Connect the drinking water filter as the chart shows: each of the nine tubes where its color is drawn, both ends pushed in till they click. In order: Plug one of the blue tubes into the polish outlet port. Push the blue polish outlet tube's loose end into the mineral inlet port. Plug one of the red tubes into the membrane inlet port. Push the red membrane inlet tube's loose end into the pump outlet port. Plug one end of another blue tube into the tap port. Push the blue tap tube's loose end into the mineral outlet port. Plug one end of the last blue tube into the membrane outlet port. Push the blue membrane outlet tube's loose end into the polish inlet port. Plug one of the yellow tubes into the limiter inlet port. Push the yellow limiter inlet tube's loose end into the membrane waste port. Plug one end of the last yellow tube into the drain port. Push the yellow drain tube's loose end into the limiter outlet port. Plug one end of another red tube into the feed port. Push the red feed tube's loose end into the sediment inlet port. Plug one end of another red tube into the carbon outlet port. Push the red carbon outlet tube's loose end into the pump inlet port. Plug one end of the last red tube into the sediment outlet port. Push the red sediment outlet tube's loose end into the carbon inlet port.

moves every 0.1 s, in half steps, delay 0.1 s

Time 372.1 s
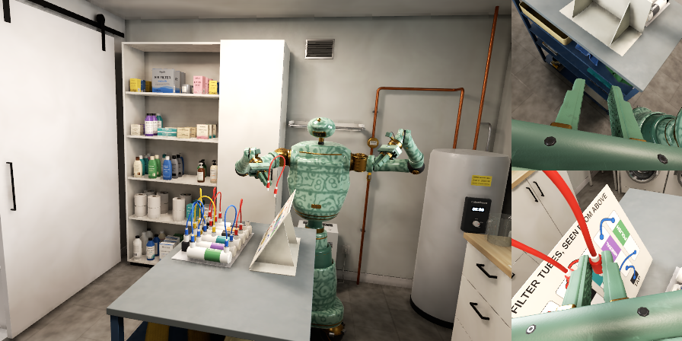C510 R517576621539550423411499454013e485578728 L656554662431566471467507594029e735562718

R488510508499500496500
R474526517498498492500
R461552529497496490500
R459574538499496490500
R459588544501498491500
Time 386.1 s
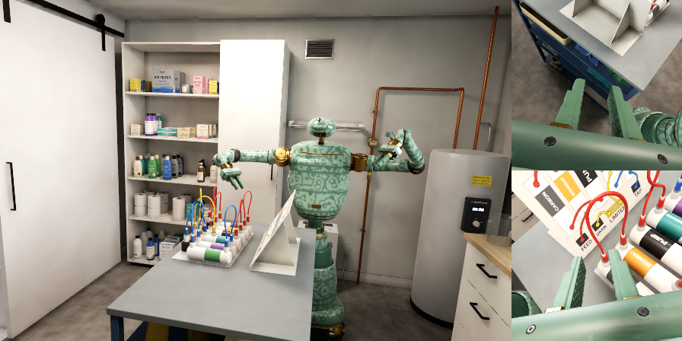C510 R484594680553560440425501434028e468566783 L656554662431566471467507594029e735562718

hold
hold
hold
hold
hold
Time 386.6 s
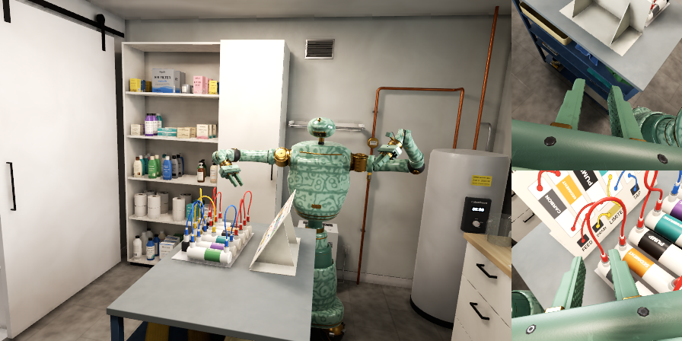C510 R483592680553560440425501434028e468566783 L656554662431566471467507594029e735562718

hold
hold
hold
hold
hold
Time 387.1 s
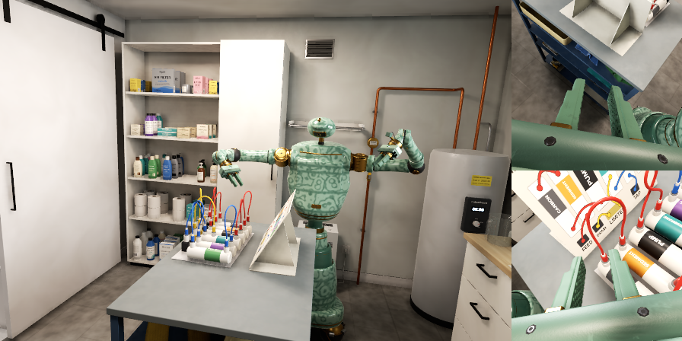C510 R483592680553560440425501434028e468566783 L656554662431566471467507594029e735562718

done
